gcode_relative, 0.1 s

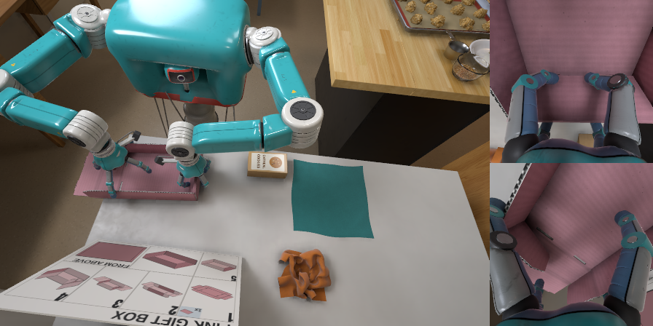R 446 -119 805, 0 1 -100, 100 7 0, 126, tips 0 -95 107, 79 0 118, 0 90 112, -79 0 118. L 430 107 788, 0 4 -100, -62 -78 -3, 54, tips 0 34 122, 33 0 122, 0 -33 122, -33 0 122. Base. Camera 726 267 1488, -47 -1 -88, -13 99 5

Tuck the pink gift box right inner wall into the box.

T2 G91 G1 X0.0 Y0.0 Z0.0 A0.0 B0.0 C0.0 S53.6
